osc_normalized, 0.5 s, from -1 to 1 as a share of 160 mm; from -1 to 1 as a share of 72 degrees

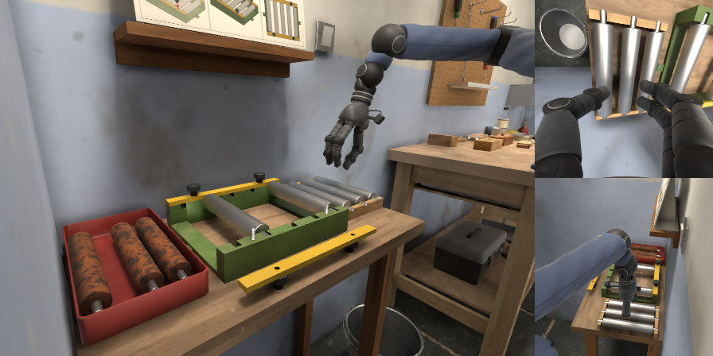R 640 -342 121, 15 26 -95, 31 90 30, 46, tips 0 -34 176, 15 34 178, -15 33 178. Base. Camera 391 475 298, 51 -82 -27, -84 -53 2

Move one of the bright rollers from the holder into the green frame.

[-0.068, -0.189, -0.197, 0.010, -0.002, 0.001, 0.40, 0.000, 0.000, 0.000, 0.000, 0.000, 0.000, 0.000, 0.000, 0.000, 0.000, 0.000, 0.001]
